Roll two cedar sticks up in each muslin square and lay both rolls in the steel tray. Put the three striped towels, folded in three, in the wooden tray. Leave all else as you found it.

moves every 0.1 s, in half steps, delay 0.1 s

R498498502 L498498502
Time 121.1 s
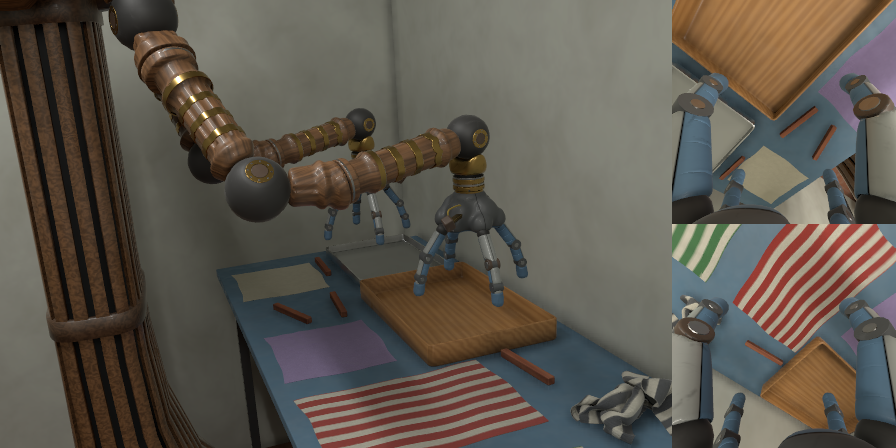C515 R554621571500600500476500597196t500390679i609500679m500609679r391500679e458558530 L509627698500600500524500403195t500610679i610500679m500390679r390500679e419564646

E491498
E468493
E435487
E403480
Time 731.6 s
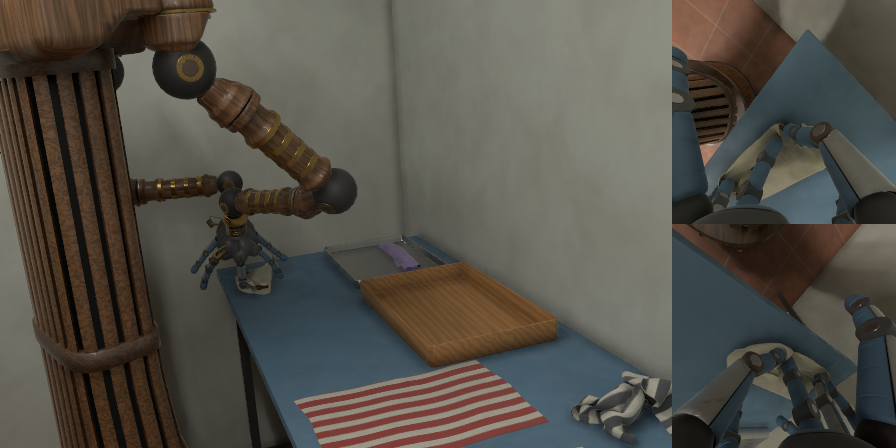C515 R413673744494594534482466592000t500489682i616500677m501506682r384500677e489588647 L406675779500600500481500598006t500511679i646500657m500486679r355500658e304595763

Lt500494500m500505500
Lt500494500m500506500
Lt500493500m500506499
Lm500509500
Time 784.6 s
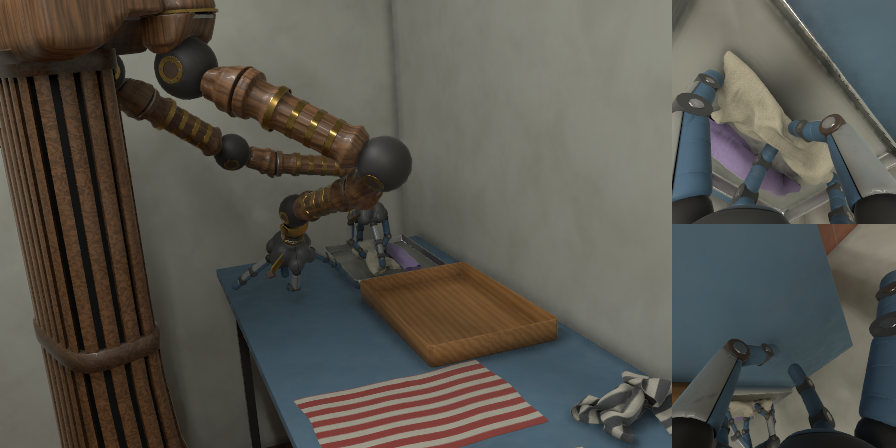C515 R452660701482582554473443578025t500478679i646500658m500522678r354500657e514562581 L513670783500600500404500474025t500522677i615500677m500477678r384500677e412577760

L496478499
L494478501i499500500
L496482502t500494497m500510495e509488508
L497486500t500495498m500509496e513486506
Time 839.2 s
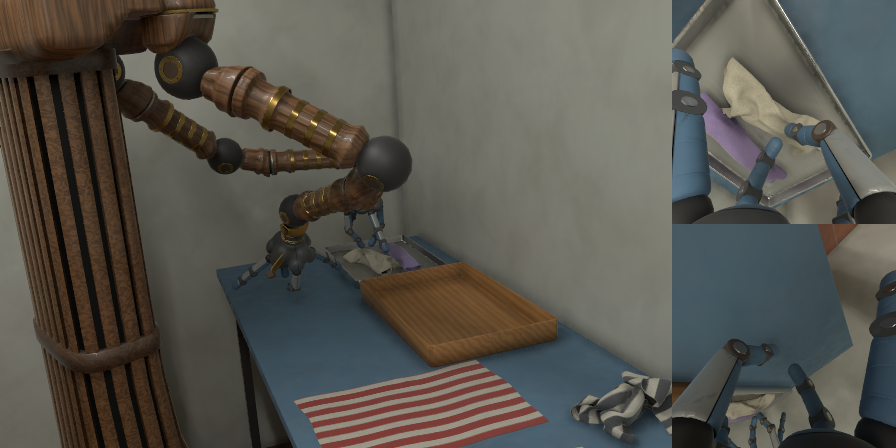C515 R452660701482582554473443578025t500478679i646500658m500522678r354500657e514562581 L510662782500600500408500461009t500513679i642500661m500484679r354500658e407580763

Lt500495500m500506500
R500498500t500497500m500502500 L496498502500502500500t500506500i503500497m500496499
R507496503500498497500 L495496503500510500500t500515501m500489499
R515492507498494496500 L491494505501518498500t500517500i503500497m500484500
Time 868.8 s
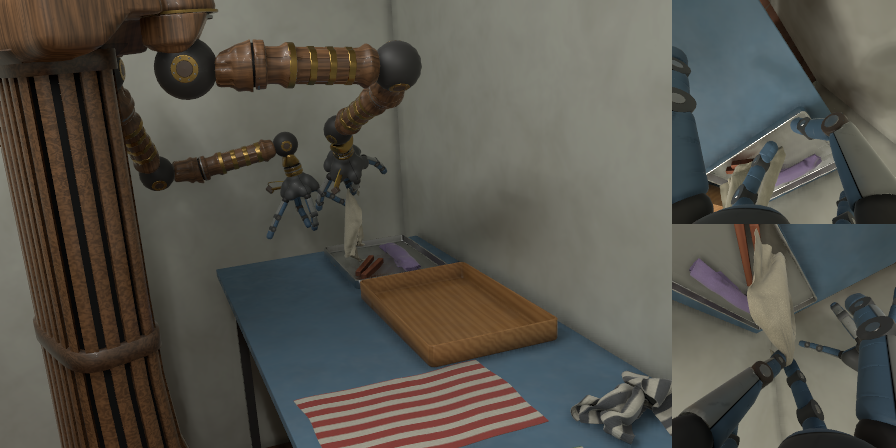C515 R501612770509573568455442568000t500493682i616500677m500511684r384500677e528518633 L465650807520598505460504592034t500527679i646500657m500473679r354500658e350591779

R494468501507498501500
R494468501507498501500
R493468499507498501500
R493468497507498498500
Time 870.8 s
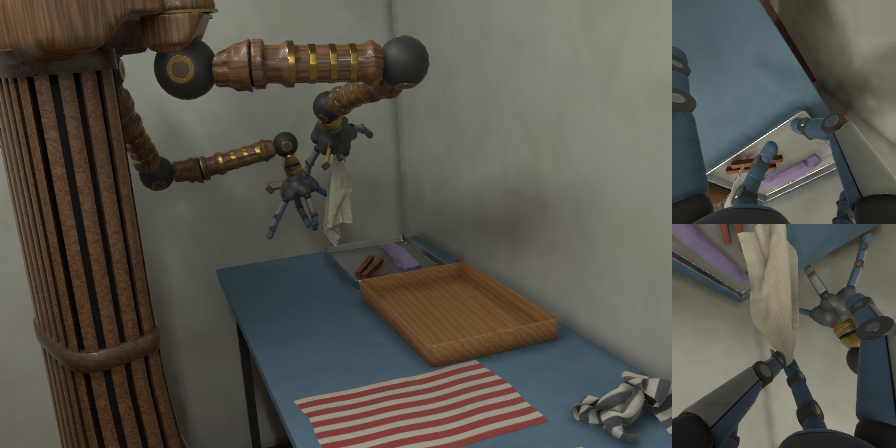C515 R493587768505560580450432554000t500494682i616500677m500511684r384500677e530516620 L465650807520598505460504592034t500527679i646500657m500473679r354500658e350591779

R497500497
hold
hold
hold
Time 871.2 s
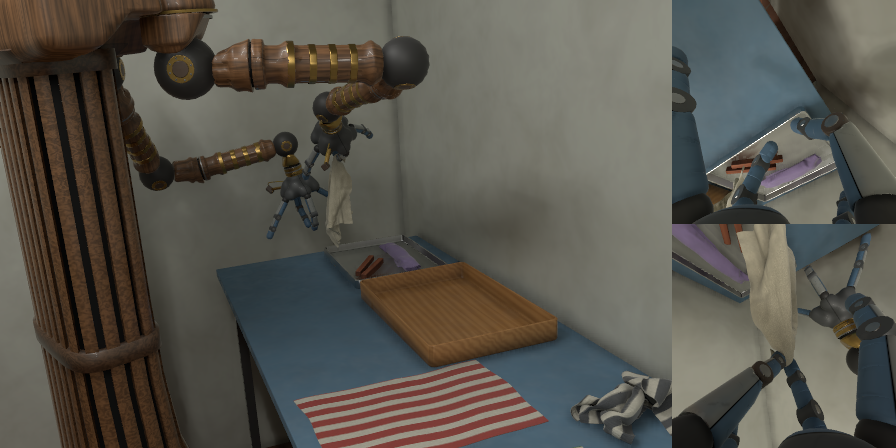C515 R493587768505560580450432554000t500494682i616500677m500511684r384500677e530516620 L465650807520598505460504592034t500527679i646500657m500473679r354500658e350591779

hold
hold
hold
hold
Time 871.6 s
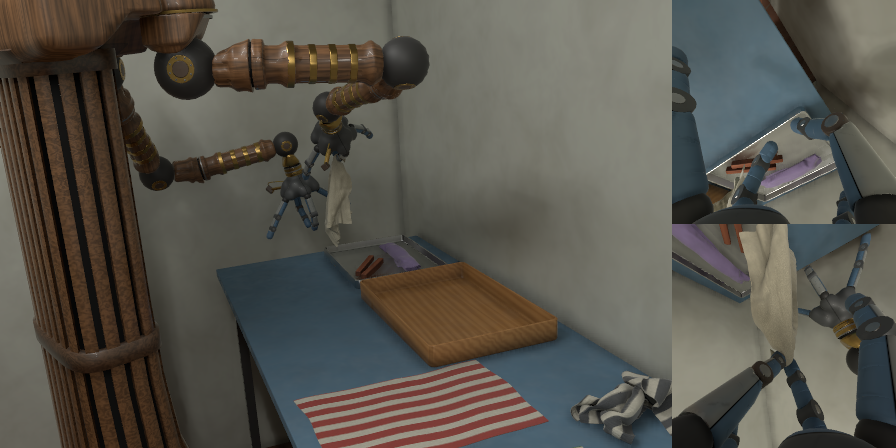C515 R493587768505560580450432554000t500494682i616500677m500511684r384500677e530516620 L465650807520598505460504592034t500527679i646500657m500473679r354500658e350591779

hold
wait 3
R492498491
R485498483
R479498475502500501500
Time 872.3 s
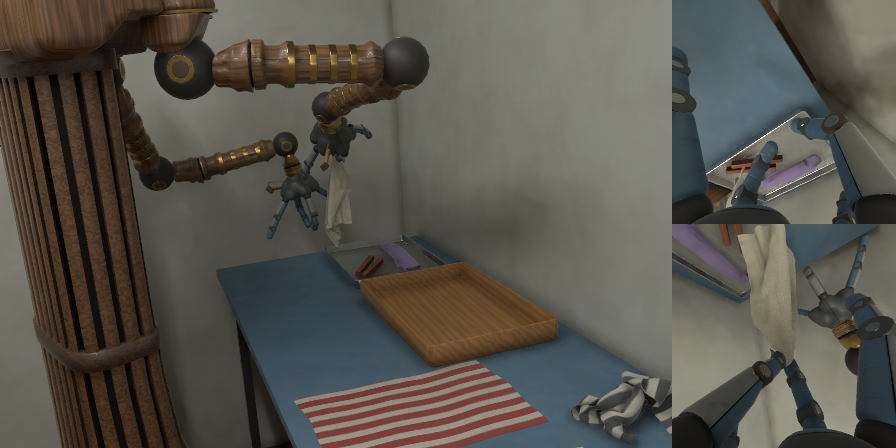C515 R491587766505560580450432554000t500494682i616500677m500511684r384500677e530517619 L465650807520598505460504592034t500527679i646500657m500473679r354500658e350591779

R475498470503500500500
R474498469503498500500e499514482
R471500469e500510484
R472500467502500501500e499514482
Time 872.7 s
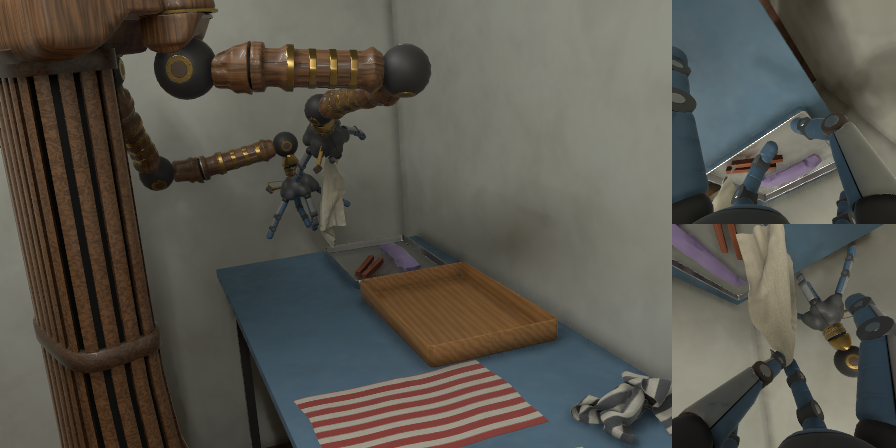C515 R486587760505558581450431553000t500494682i616500677m500511684r384500677e530521614 L465650807520598505460504592034t500527679i646500657m500473679r354500658e350591779

R471500469
R471500469503498500500
R472500467
R472498467502498501500
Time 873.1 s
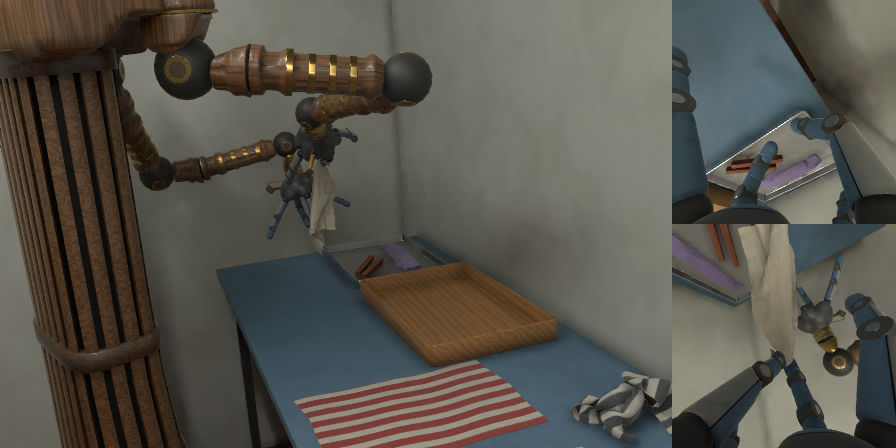C515 R479587753504557582450430551000t500494682i616500677m500511684r384500677e530526608 L465650807520598505460504592034t500527679i646500657m500473679r354500658e350592779

R473498470502498501500
R473498470503500500500
R471500469503500500500e497518482
R471500469
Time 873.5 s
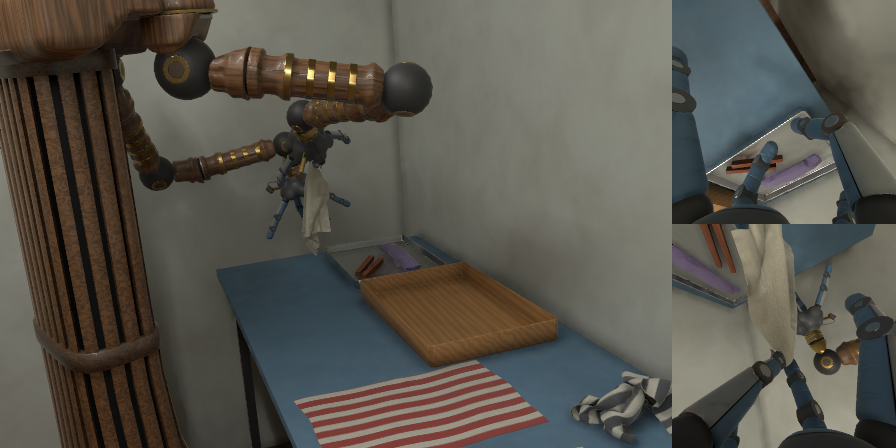C515 R473587746503556583450429550000t500494682i616500677m500511684r384500677e529530604 L465650807520598505460504592034t500527679i646500657m500473679r354500658e350591779

R471500469502498501500
R471500469503498503500
R471498469
R472498467
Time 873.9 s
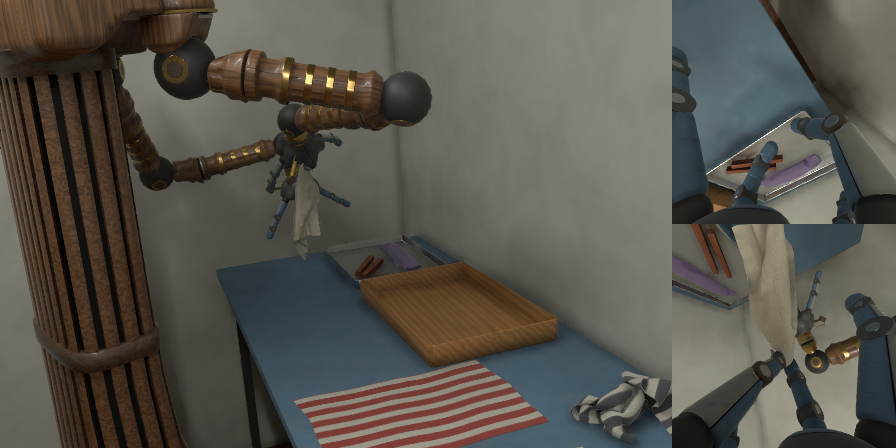C515 R467587740502554584450428548000t500494682i616500677m500511684r384500677e528534599 L465650807520598505460504592034t500527679i646500657m500473679r354500658e350591779

R473500470503500500500
R478500477e496512486
R484498482
R490500490500498500500
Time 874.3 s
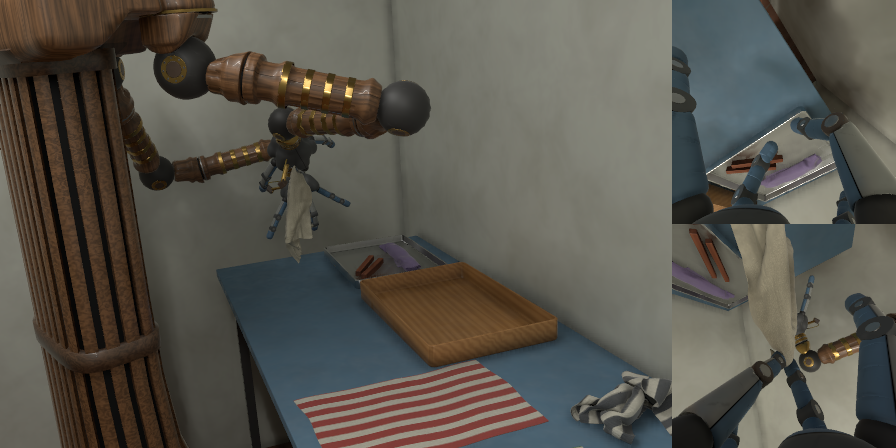C515 R463587734502553585450427547000t500494682i616500677m500511684r384500677e527537595 L465650807520598505460504592034t500527679i646500657m500473679r354500658e350591779

hold
R498498499
hold
hold
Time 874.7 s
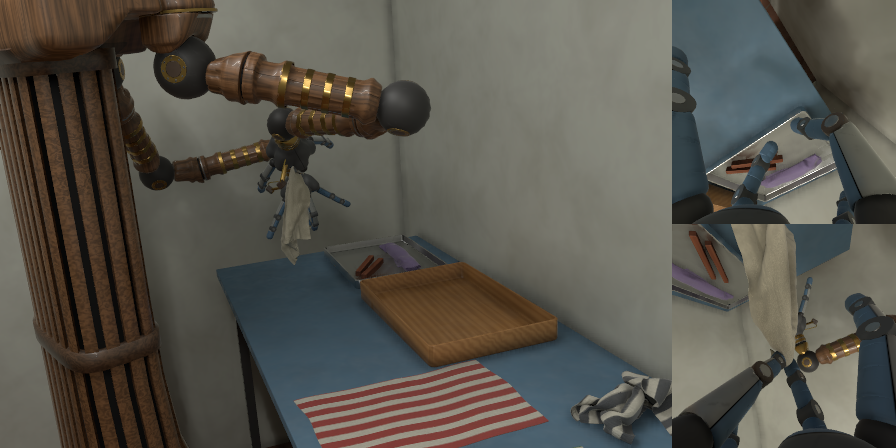C515 R462587734501553585450427547000t500494682i616500677m500511684r384500677e527537595 L465650807520598505460504592034t500527679i646500657m500473679r354500658e350591779

hold
hold
hold
hold
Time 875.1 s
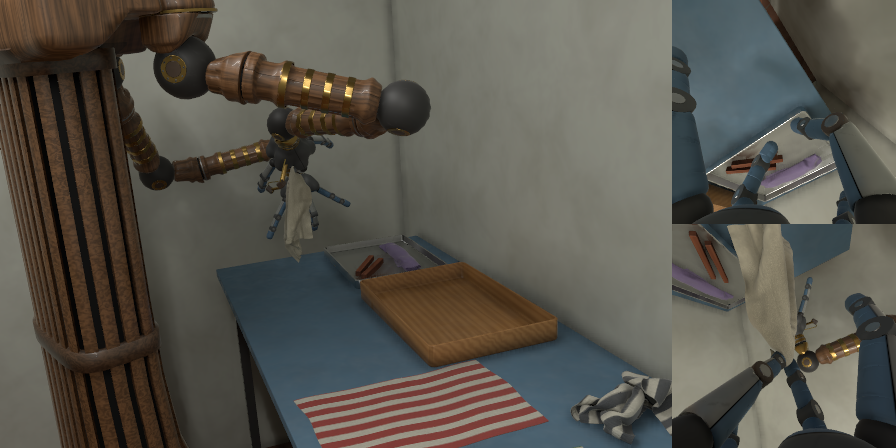C515 R462587734501553585450427547000t500494682i616500677m500511684r384500677e527537595 L465650807520598505460504592034t500527679i646500657m500473679r354500658e350591779

hold
hold
hold
hold
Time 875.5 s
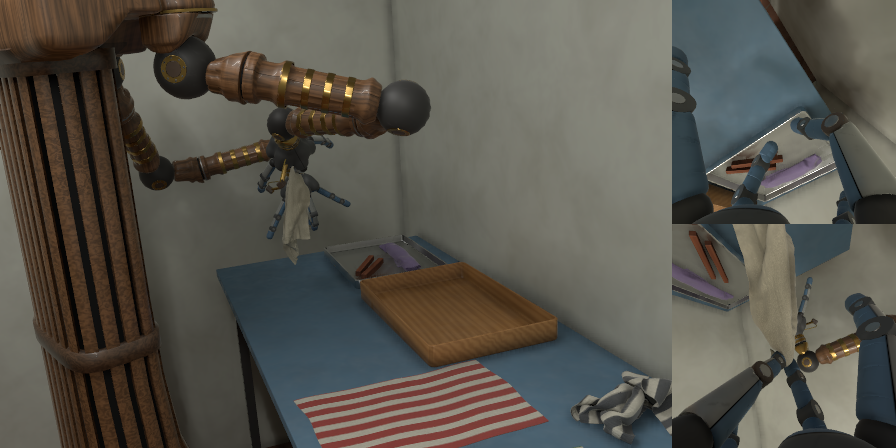C515 R462587734501553585450427547000t500494682i616500677m500511684r384500677e527537595 L465650807520598505460504592034t500527679i646500657m500473679r354500658e350591779

hold
hold
hold
hold
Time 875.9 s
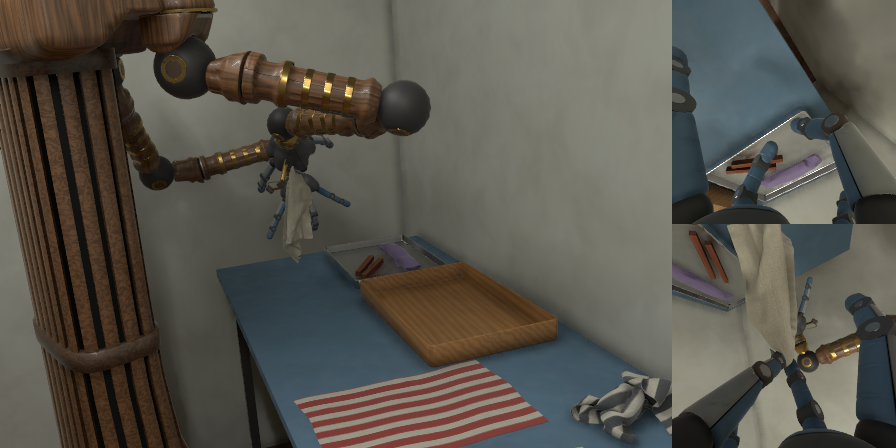C515 R462587734501553585450427547000t500494682i616500677m500511684r384500677e527537595 L465650807520598505460504592034t500527679i646500657m500473679r354500658e350591779

hold
hold
hold
R499498494500500503500 L495494491498500496500
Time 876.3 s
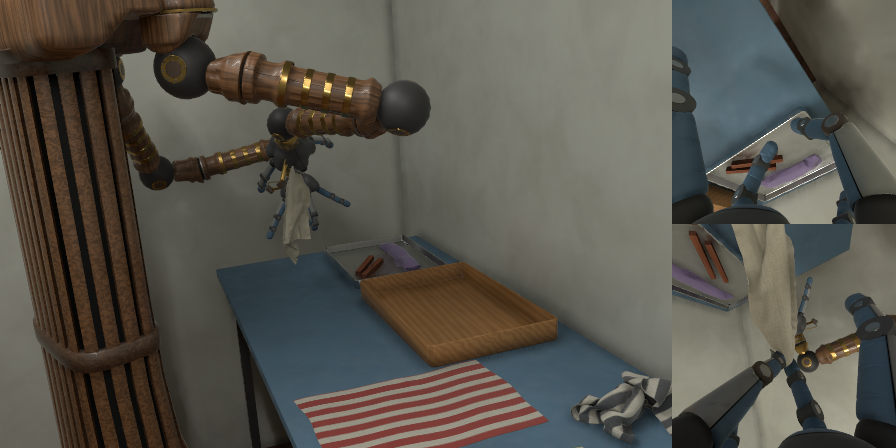C515 R462587734501553585450427547000t500494682i616500677m500511684r384500677e527537595 L465650807520598505460504592034t500527679i646500657m500473679r354500658e350591779

R502498488 L492488481493502492500t500503500m500497500
R505498481499500504500 L489482468489504488500
R506498477499500507500 L486476463488504486500
R506500477498500509500 L486476460487504484500
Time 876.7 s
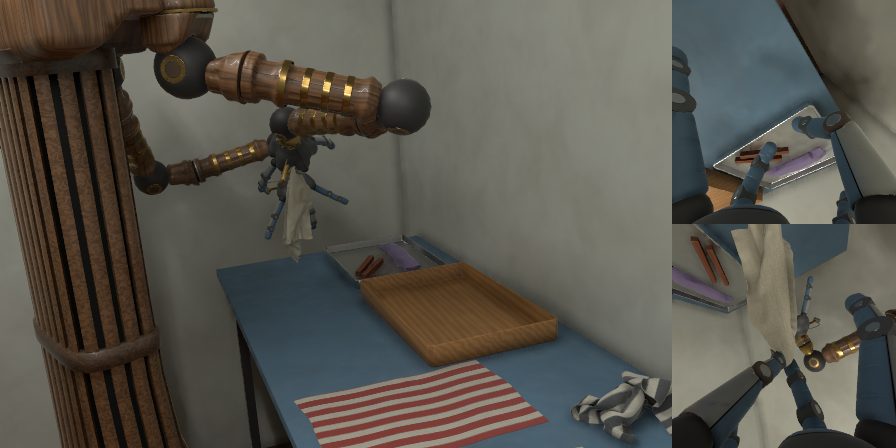C515 R464587731499554584453425547000t500494682i616500677m500511684r384500677e526536589 L463646801528596498463513592039t500530679i646500657m500471679r354500658e344595775

R508500478498500509500 L487476459484506485500
R508498478499500507500 L488476460484506485500e473518479
R509498476499500507500 L487478462484506485500
R509500476498498509500 L486478460484506485500
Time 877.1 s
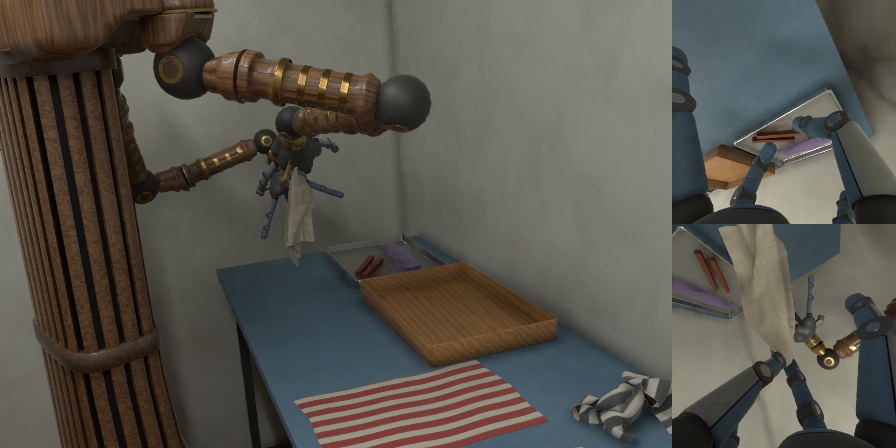C515 R465587726496554584458423548000t500494682i616500677m500511684r384500677e525533582 L461641792540591486469528591040t500530679i646500657m500470679r354500658e337600768

R509500476498498509500 L486478460487506484500
R508498478499500507500 L486478460487506484500
R506498477499500507500 L487478459484506485500
R506500477498500509500 L487480459484506485500
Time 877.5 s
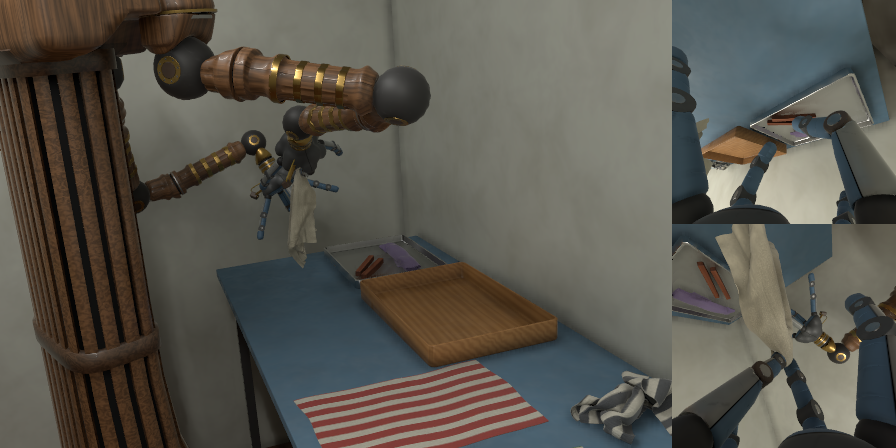C515 R467587721492555583463421549000t500494682i616500677m500511684r384500677e524529574 L459636783550583475477541588040t500530679i646500657m500470679r354500658e332606759

R506500477498500509500 L487482459484506485500
R508498478498500509500 L487480459484506487500
R506498477498498509500 L487480456483506489500
R506498477500500510500 L486482453483506489500
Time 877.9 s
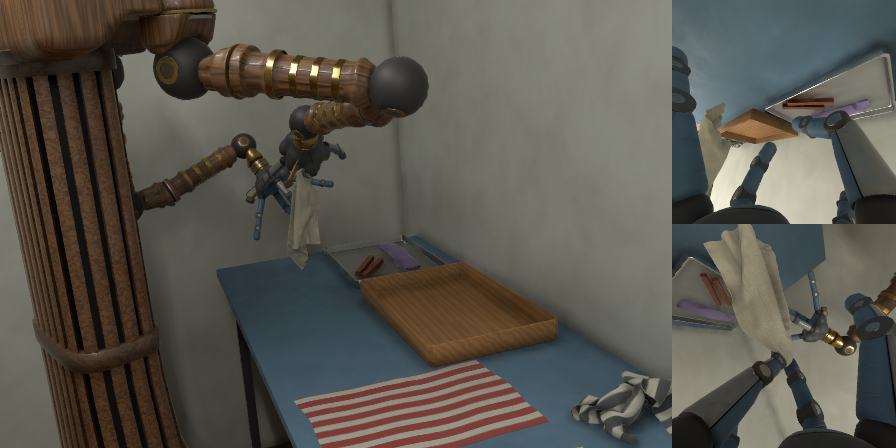C515 R469587716488555582468419550000t500494682i616500677m500511684r384500677e522523568 L457631773557574463486553584040t500530679i646500657m500470679r354500658e330611749

R506500477500500510500 L486482450485506490500
R504500475500498510500 L486482450483508492500e498512468
R504500475498498512500 L486482453483508492500e499510469
R506500477498500512500 L485484452485508490500e503514461
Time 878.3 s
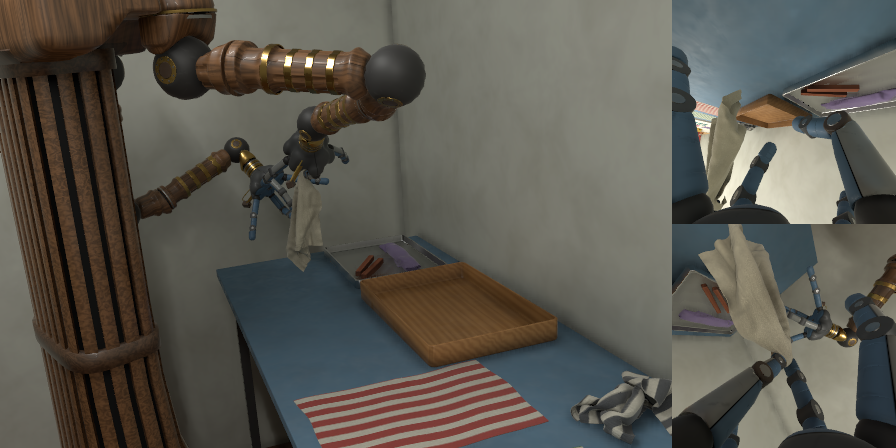C515 R471587711483555582475417550000t500494682i616500677m500511684r384500677e520517561 L454627761560564452494563577040t500530679i646500657m500470679r354500658e330615739

R503498477500500510500 L486484450483508489500e507516457
R504498475498500509500 L486484450482508491500e505514458
R504498475497500510500 L485484452483506492500e492506475
R503500477498500512500 L485486452485506490500e471498495
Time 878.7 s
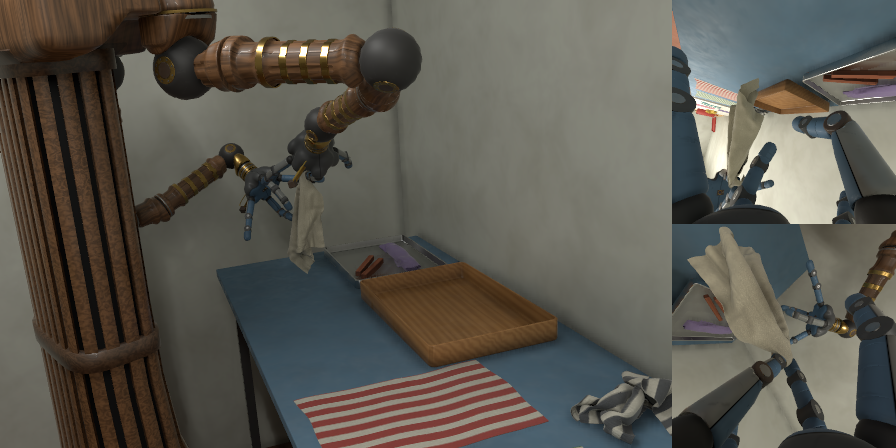C515 R472587705479554581482416551000t500494682i616500677m500511684r384500677e518510557 L452623750563552443503572569040t500530679i646500657m500470679r354500658e330618729

R502500478500500510500t500519490 L484486453485508490500e461492507
R502498481499498507500 L486488463488508493500e467490512
R502498488499498504500 L490492474491506495500e478492511
R499500494500500503500 L494496485494502498500e489496507
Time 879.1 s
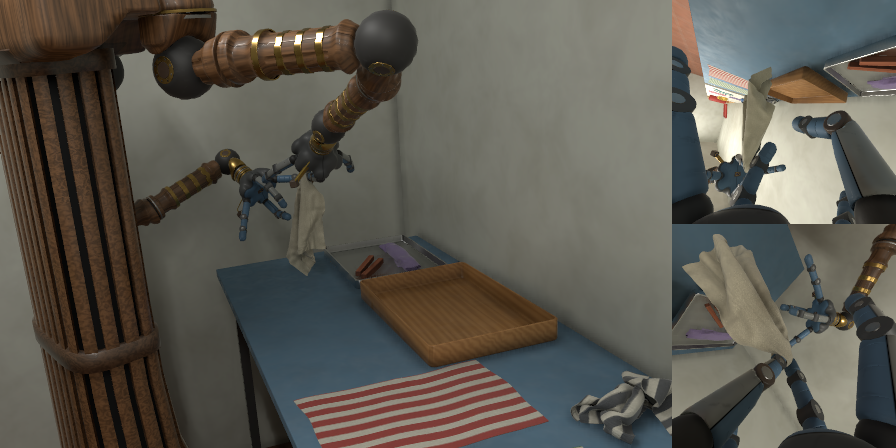C515 R473587701476553581487415552000t500494682i616500677m500512684r384500677e517504554 L450620742563543436510578562040t500530679i646500657m500470679r354500658e322616730

hold
hold
hold
hold
